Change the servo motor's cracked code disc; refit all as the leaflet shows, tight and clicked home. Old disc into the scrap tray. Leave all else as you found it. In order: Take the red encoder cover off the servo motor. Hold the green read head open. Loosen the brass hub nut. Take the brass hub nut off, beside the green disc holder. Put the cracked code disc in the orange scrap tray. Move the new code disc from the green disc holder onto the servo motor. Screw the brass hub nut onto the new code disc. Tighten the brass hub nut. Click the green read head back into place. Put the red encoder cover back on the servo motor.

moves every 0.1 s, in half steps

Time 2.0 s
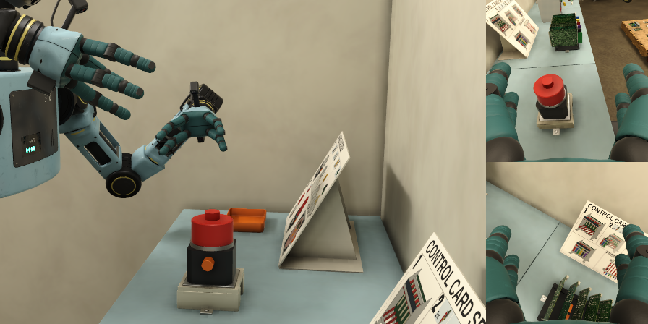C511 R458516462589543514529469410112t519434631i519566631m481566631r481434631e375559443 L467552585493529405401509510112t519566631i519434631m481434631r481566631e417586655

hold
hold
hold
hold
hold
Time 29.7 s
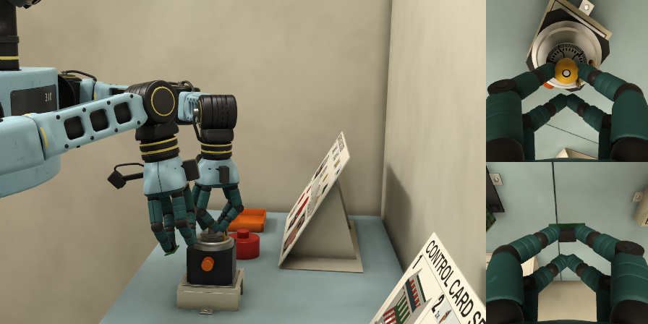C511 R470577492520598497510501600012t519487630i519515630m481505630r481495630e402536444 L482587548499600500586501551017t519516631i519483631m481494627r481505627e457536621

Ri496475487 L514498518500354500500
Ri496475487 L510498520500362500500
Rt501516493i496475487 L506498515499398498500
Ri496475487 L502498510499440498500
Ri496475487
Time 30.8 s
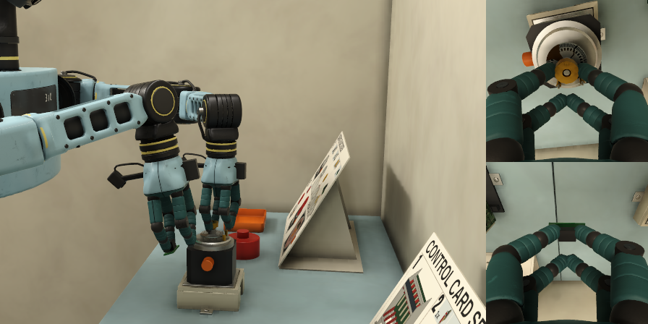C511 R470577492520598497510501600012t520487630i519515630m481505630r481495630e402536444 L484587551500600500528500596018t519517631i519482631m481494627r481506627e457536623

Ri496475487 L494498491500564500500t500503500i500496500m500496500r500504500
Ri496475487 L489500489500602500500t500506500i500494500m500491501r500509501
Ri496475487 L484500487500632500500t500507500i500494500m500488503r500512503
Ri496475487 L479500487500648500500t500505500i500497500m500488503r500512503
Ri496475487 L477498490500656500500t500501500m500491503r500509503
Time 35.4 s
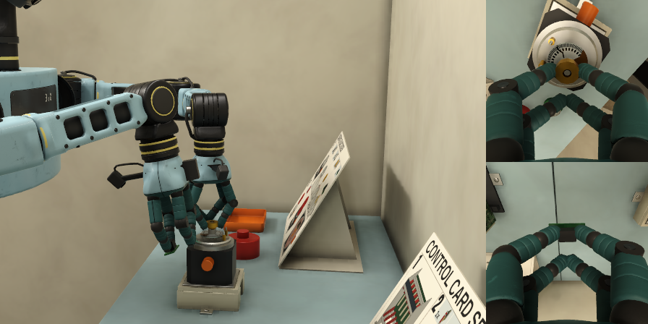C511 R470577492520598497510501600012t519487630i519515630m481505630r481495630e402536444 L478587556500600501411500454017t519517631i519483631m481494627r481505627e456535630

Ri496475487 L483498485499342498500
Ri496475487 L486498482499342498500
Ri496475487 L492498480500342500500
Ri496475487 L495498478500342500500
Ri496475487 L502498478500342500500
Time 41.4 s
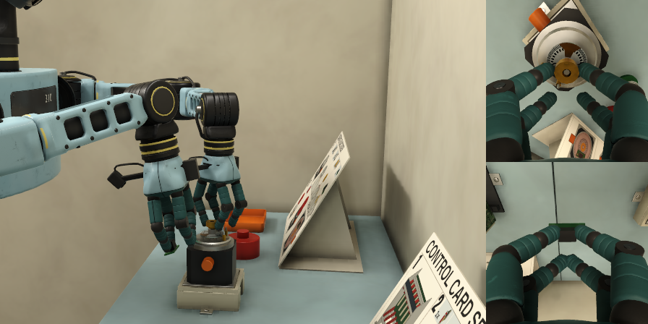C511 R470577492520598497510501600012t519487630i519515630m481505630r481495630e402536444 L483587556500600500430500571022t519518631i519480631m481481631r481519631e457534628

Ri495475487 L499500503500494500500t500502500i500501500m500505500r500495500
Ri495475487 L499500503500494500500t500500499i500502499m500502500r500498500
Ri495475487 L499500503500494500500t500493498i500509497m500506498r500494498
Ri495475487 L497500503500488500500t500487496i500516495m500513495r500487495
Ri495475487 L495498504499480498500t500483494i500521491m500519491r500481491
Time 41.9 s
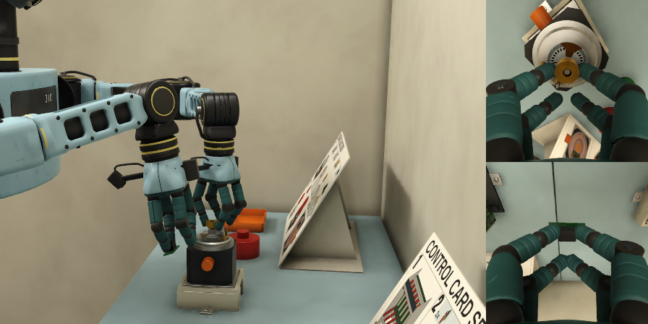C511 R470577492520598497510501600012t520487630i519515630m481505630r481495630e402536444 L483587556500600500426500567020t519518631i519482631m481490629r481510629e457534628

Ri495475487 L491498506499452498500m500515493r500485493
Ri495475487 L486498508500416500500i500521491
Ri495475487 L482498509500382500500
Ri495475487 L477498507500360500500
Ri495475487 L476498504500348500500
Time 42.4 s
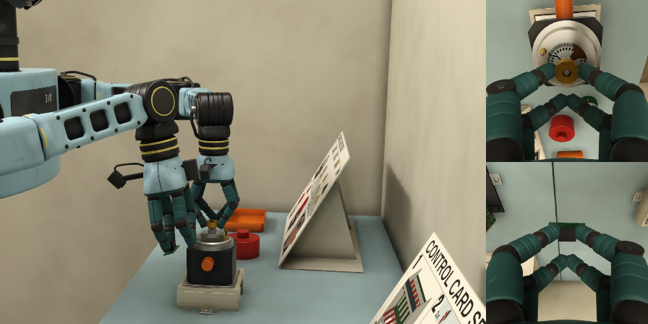C511 R470577492520598497510501600012t520487630i519515630m481505630r481495630e402536444 L480587557500600500400500507018t519517631i519482631m481494627r481506627e457534630

Ri495475487 L476498499500344500500
Ri495475487 L477498492500342500500
Rt499516493i495475487 L478498489499342498500
Ri496475487 L483498485499342498500
Ri496475487 L486498482499342498500
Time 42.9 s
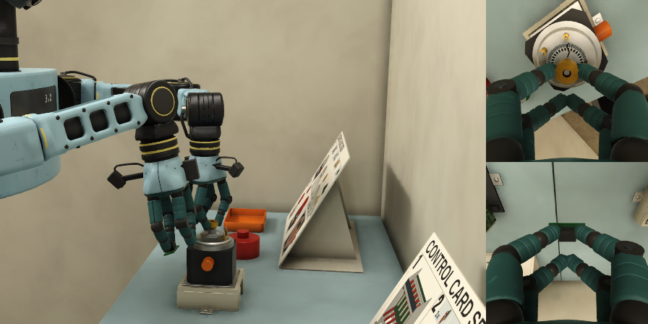C511 R470577492520598497510501600012t519487630i519515630m481505630r481495630e402536444 L476587555500600501447501415018t519517631i519482631m481494627r481506627e457535629

Ri496475487 L492498480500342500500
Ri496475487 L496498480500342500500e501498476
Ri496475487 L501498480500342500500e501494476
Ri496475487 L505498481499342498500
Ri496475487 L510498483499342498500
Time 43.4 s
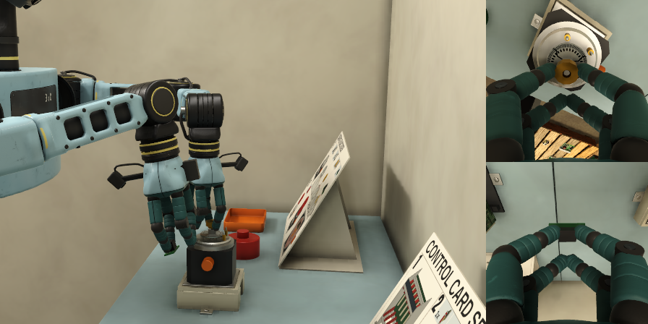C511 R470577492520598497510501600012t519487630i519515630m481505630r481495630e402536444 L476587550500600501551501414018t519516631i519482631m481494627r481506627e457535624

Ri496475487 L514498486499342498500
Ri496475487 L518498491500342500500
Ri496475487 L519498494500342500500
Ri496475487 L521498498500342500500
Ri496475487 L521498504499342498500
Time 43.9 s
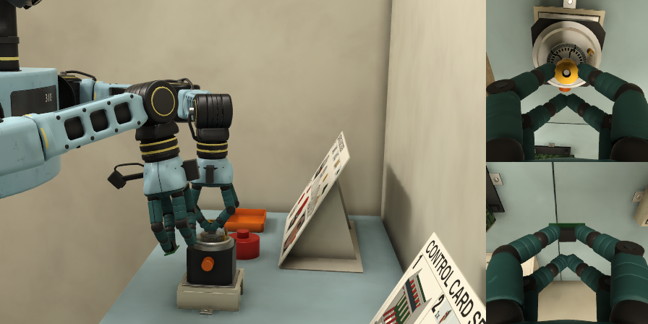C511 R470577492520598497510501600012t519487630i519515630m481505630r481495630e402536444 L480587548499600500600501506018t519516630i519482631m481494627r481506627e457535621

Ri496475487 L521498509499342498500
Ri496475487 L519498514499342498500
Ri496475487 L516498517500348500500
Ri496475487 L512498519500358500500
Ri496475487 L507498517500394500500
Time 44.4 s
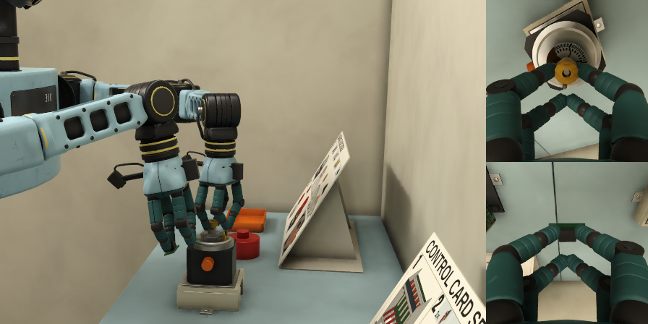C511 R470577492520598497510501600012t519487630i519515630m481505630r481495630e402536444 L484587550500600500552500585018t519516630i519482631m481494627r481506627e457535622

Ri496475487 L502498510500438500500
Ri496475487
Ri496475487 L499498503500492500500
Ri496475487
Ri496475487
Ri496475487
Ri496475487 L498498501500502500500t500491497i500513496m500505498r500495498
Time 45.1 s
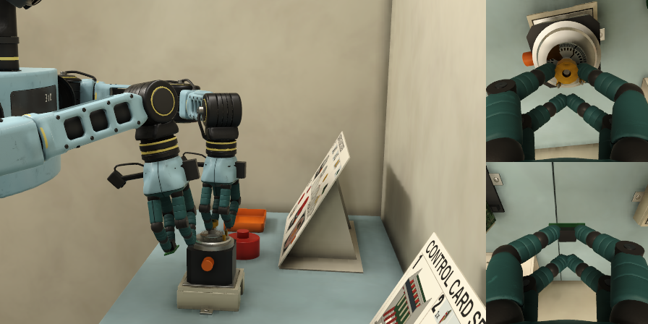C511 R470577492520598497510501600012t519487630i519515630m481505630r481495630e402536444 L484587551500600500527500596018t519516630i519482631m481494627r481506627e457535623

Ri496475487 L498498501500508500500t500498500i500502500m500501500r500499500
Ri496475487 L497498497500526500500t500502500i500498500m500498500r500502500
Ri496475487 L494498491500564500500t500504500i500496500m500496500r500504500
Ri496475487 L490500487500602500500t500506500i500494500m500491501r500509501
Ri496475487 L486500486500632500500t500506500i500494500m500488503r500512503
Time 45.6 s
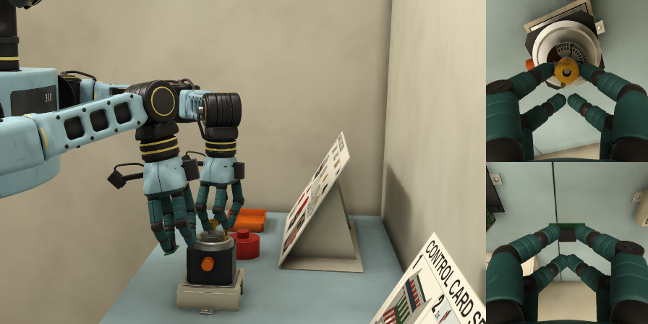C511 R470577492520598497510501600012t519487630i519515630m481505630r481495630e402536444 L484587550500600500553500585026t519520631i519478631m481490627r481510627e457535622

Ri496475487 L480498489500648500500t500504500i500498500m500488503r500512503
Ri496475487 L475498493500656500500t500501500
Ri496475487 L474498495498658501500m500494502r500506502
Ri496475487 L473498502498660501500
Ri496475487 L474498506500660500500
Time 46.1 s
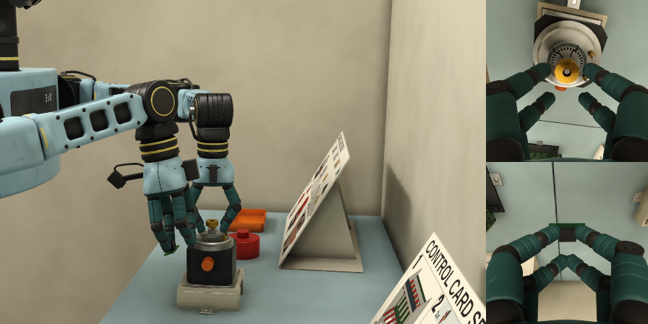C511 R470577492520598497510501600012t519487630i519515630m481505630r481495630e402536444 L480587548499600500600501496032t519524631i519476631m481478631r481522631e457535621

Ri496475487 L475498512500660500500
Ri496475487 L478500515500660500500m500499500r500501500
Ri496475487 L480500521500660500500
Ri496475487 L486500523500658500500
Ri496475487 L491498525500658500500
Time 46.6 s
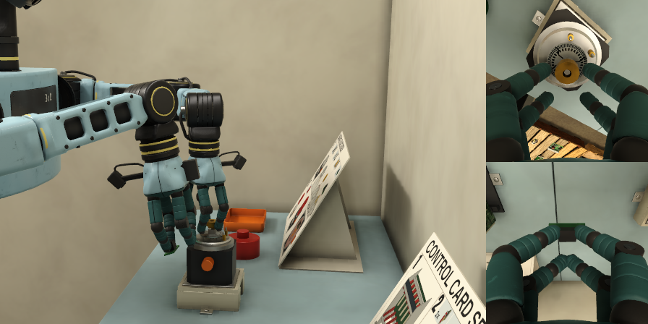C511 R470577492520598497510501600012t519487630i519515630m481505630r481495630e402536444 L476587551500600501541500409031t519524631i519476631m481477631r481523631e457534625

Ri496475487 L495498526500660500500
Ri496475487 L502498527500660500500
Ri496475487 L506498526500660500500
Ri496475487 L512498523500660500500
Ri496475487 L515498520501660502500
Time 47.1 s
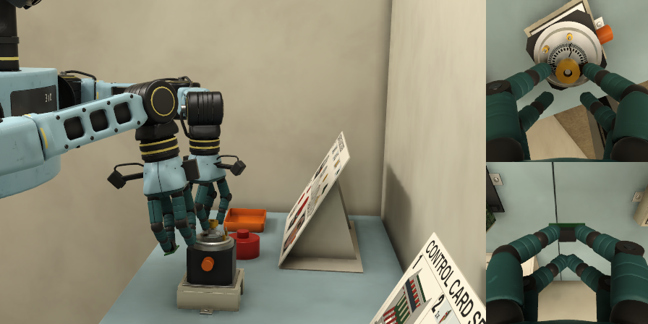C511 R470577492520598497510501600012t519487630i519515630m481505630r481495630e402536444 L476586555501600500437501422031t519524631i519476631m481476631r481523631e457534629

Ri496475487 L519498514500660500500
Ri496475487 L522498511500660500500
Ri496475487 L523498504500660500500
Ri496475487 L522498500500658500500
Ri496475487 L519498494500650500500
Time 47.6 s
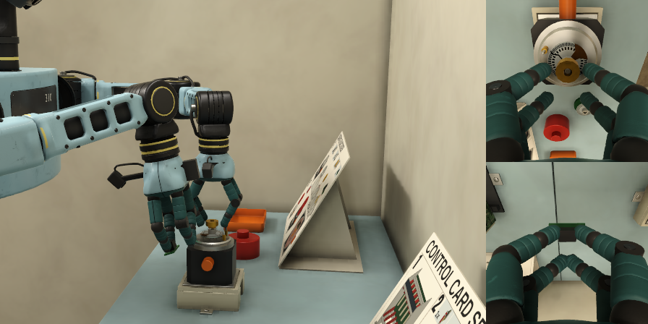C511 R470577492520598497510501600012t519487630i519515630m481505630r481495630e402536444 L481586557500600500402500522031t519524631i519476631m481476631r481523631e457534629

Ri496475487 L515498494500628500500
Ri496475487 L509500494500584500500
Ri496475487
Ri496475487
Ri496475487 L499498503
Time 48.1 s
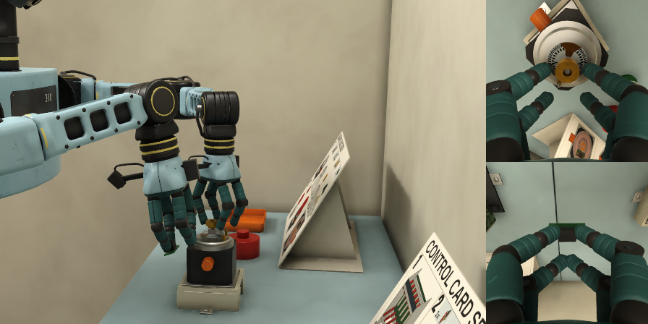C511 R470577492520598497510501600012t519487630i519515630m481505630r481495630e402536444 L483586555500600500430500571031t519524631i519476631m481476631r481523631e457534628

Ri496475487
Ri496475487 Lt500497500i500504500m500504500r500496500
Ri496475487 Lt500495500i500506500m500505500r500495500
Ri496475487 L497500503500498500500m500505500r500495500
Ri496475487 L497500503500496500500t500495500i500506500m500505500r500495500
Ri496475487 L497500503500494500500t500495500i500506500m500505500r500495500
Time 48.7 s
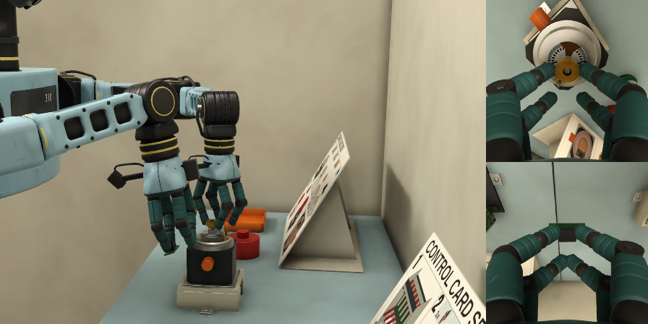C511 R470577492520598497510501600012t519487630i519515630m481505630r481495630e402536444 L483586556500600500430500571021t519519631i519481631m481481631r481518631e457534628

Ri496475487 L497498503499494498500t500499500i500503499m500502499r500498499
Ri496475487 L497498503499492498500t500494498i500511496m500509497r500491497
Ri496475487 L497500503500488500500t500489495i500519492m500516493r500484493
Ri496475487 L495500504500480500500t500486494i500522490m500518491r500482491
Ri496475487 L491498506500452500500m500513494r500487494
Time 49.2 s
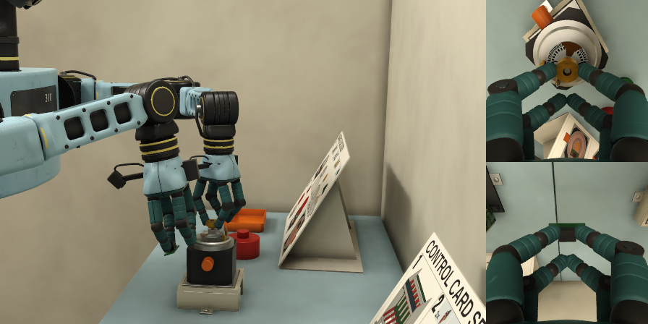C511 R470577492520598497510501600012t519487630i519515630m481505630r481495630e402536444 L483586556500600500425500566018t519517630i519483631m481494627r481506627e457534628

Ri496475487 L487498510500416500500t500486494i500523490m500510495r500490495
Ri496475487 L480498510500382500500t500486495m500510496r500490496
Ri496475487 L477498507500360500500
Ri496475487 L475498502500348500500
Ri496475487 L475498497500344500500
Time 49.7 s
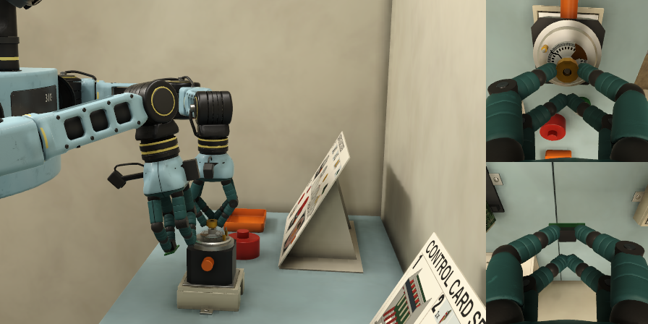C511 R470577492520598497510501600012t519487630i519515630m481505630r481495630e402536444 L480586557500600500400500496017t519517631i519483631m481494627r481506627e456534630

Ri496475487 L475498493500342500500
Ri496475487 L478498488499342498500
Ri496475487 L481498484499342498500
Ri496475487 L486498482499342498500
Ri496475487 L492498480500342500500
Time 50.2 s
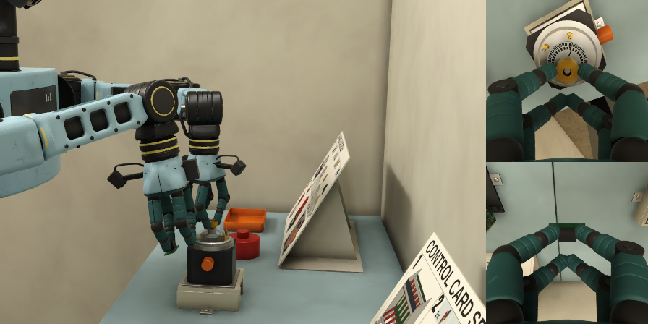C511 R470577492520598497510501600012t519487630i519515630m481505630r481495630e402536444 L476586554500600501457501410017t519517631i519483631m481494627r481506627e457535628

Ri496475487 L497498477500342500500
Ri496475487 L502498478500342500500
Ri496475487 L507498480499342498500
Ri496475487 L512498482499342498500e500496478
Ri496475487 L515498485499342498500e500494483
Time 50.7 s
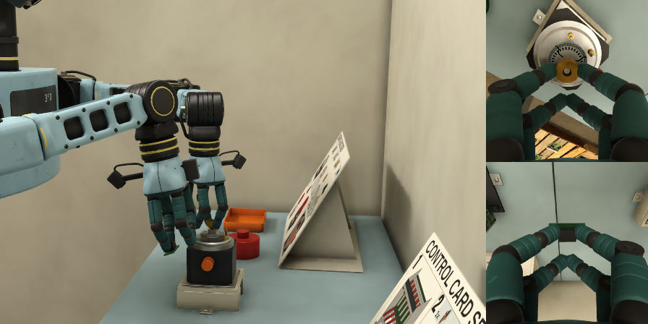C511 R470577492520598497510501600012t519487630i519515630m481505630r481495630e402536444 L476586549500600501561501421017t519517630i519483631m481494627r481506627e457535623

Ri496475487 L520498490500342500500
Ri496475487 L522498495500342500500
Ri496475487 L522498500500342500500
Ri496475487 L521498504499342498500
Ri496475487 L522500511499342498500
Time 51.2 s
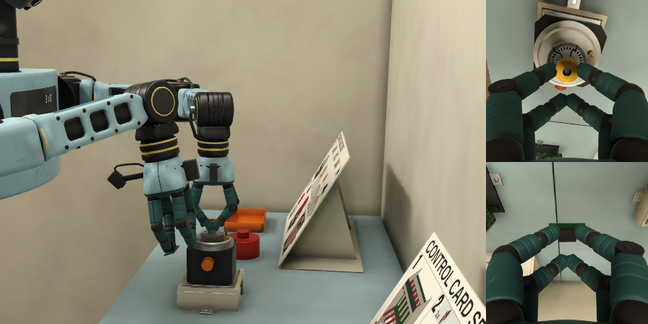C511 R470577492520598497510501600012t519487630i519515630m481505630r481495630e402537444 L480586548499600500600501507017t519517630i519483631m481494627r481506627e457534621

Ri496475487 L519500514500344500500
Ri496475487 L516500517500348500500
Ri496475487 L510498520500358500500
Ri496475487 L507498517500394500500
Ri496475487 L503498512500438500500
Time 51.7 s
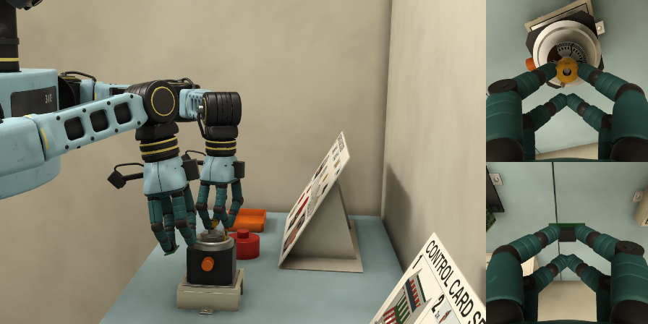C511 R470577492520598497510501600012t519487630i519515630m481505630r481495630e402537444 L484586551500600500538500593017t519517630i519483631m481494627r481506627e457535622

Ri496475487
Ri496475487
Ri496475487
Ri496475487
Ri496475487 L497496503
Ri496475487 L497488503
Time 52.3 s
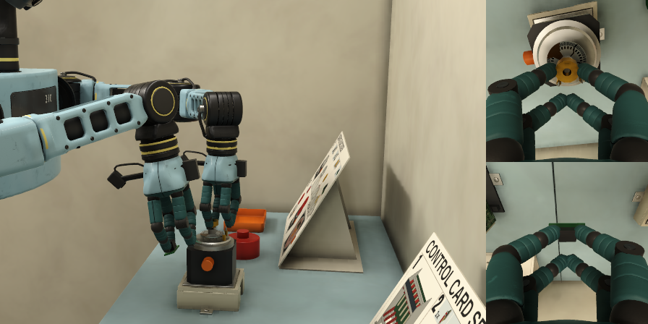C511 R470577492520598497510501600012t519487630i519515630m481505630r481495630e402537444 L484586551500600500527500596017t519517630i519483631m481494627r481506627e457535623

Ri496475487 L497480503
Ri496475487 L497474503
Ri496475487 L495470504500504500500
Ri496475487 L490466508500510500500
Ri496475487 L480466519500524500500
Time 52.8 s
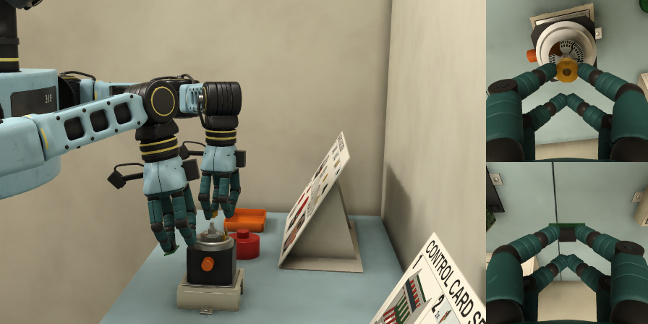C511 R470577492520598497510501600012t519487630i519515630m481505630r481495630e402537444 L484581552500600500530500595017t519517630i519483631m481494627r481506627e457533623

Ri496475487 L458476539500550500500
Ri496475487 L432488562500578500500
Ri496475487 L411496584500604500500
Ri496475487 L395502597500622500500
Ri496475487 L387510604501628502500
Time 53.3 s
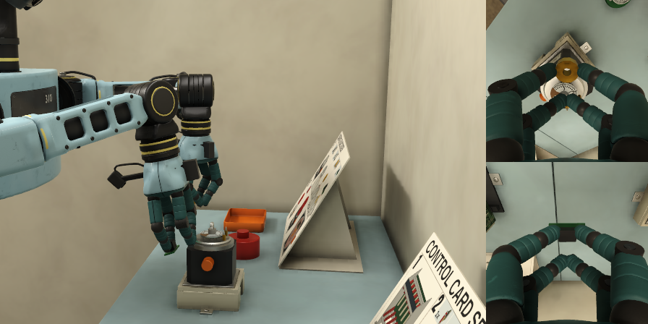C511 R470577492520598497510501600012t519487630i519515630m481505630r481495630e402537444 L471579563501600499573500568017t519517630i519483631m481494627r481506627e455532638

Ri496475487 L387532604503626501500
Ri496475487 L399564595503612501500
Ri496475487 L417600577503590503500
Ri496475487 L443630551502560504500
Ri496475487 L466648529502536504500
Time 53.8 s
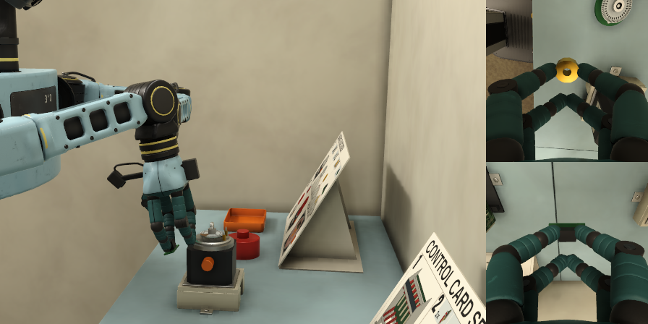C511 R470577492520598497510501600012t519487630i519515630m481505630r481495630e402537444 L452595581500600500600500501017t519517630i519483631m481494627r481506627e448540656

Ri496475487 L484656513
Ri496475487 L490646506
Ri496475487 L494620502e493544492
Ri496475487 L494588502
Ri496475487 L498556501
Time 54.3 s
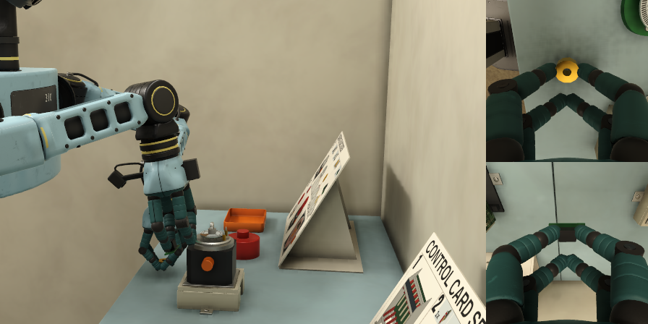C511 R470577492520598497510501600012t519487630i519515630m481505630r481495630e402536444 L451621582499600501600501496017t519517630i519483631m481494627r481506627e446551656

Ri496475487 L499534503
Ri496475487
Ri496475487 L498506501
Ri496475487 L498502501
Ri496475487
Ri496475487
Ri496475487 Lt500488496i500520492m500509496r500492496
Ri496475487 Lt500495498i500508497m500504498r500496498
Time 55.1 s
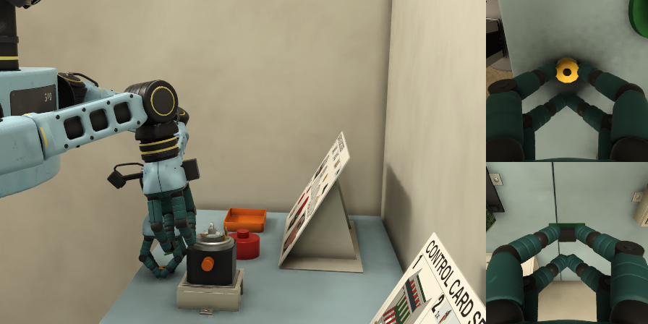C511 R470577492520598497510501600012t519487630i519515630m481505630r481495630e402536444 L451624582499600501600501496017t519517631i519483631m481494628r481506627e445552656

Ri496475487 L498500501t500501500i500499500m500499500r500501500
Ri496475487 L498498501t500503500i500497500m500497500r500503500
Ri496475487 L498496501t500504500i500495500m500495500r500505500
Ri496475487 L498480501t500507500i500493500m500489502r500511502
Ri496475487 L498458501m500488502r500513502
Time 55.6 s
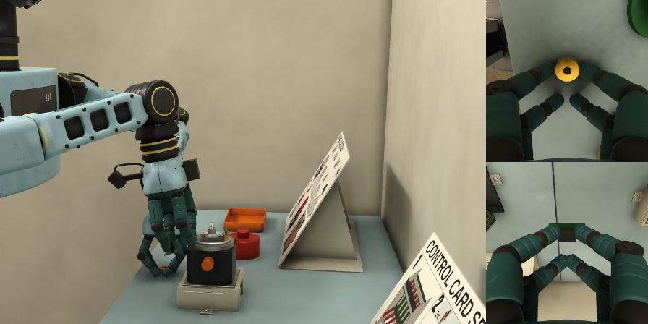C511 R470577492520598497510501600012t519487630i519515630m481505630r481495630e402536444 L451622582499600501600501496029t519523631i519478631m481487629r481513629e445552656

Ri496475487 L498420501t500502500i500497500m500489503r500511503
Ri496475487 L498384501m500492502r500508502
Ri496475487 L498358501i500501500
Ri496475487 L499346498500504500500
Ri496475487 L507348486500520500500
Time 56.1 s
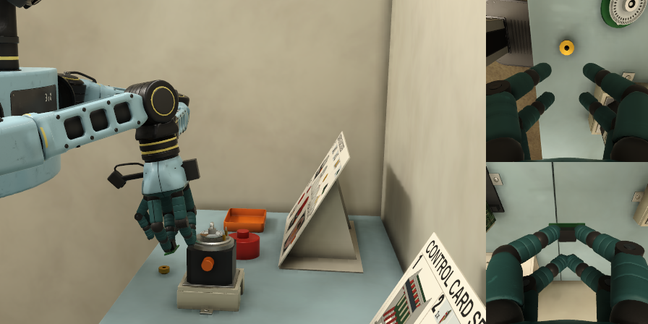C511 R470577492520598497510501600012t519487630i519515630m481505630r481495630e402536444 L451601582500600500600500496031t519524631i519476631m481478631r481522631e446543658

Ri496475487 L517356472500542500500m500499500r500501500e525436466
Ri496475487 L531384453500570500500e532442446
Ri496475487 L542416438500594500500e534456430
Ri496475487 L550452426500614500500
Ri496475487 L556476421500624500500
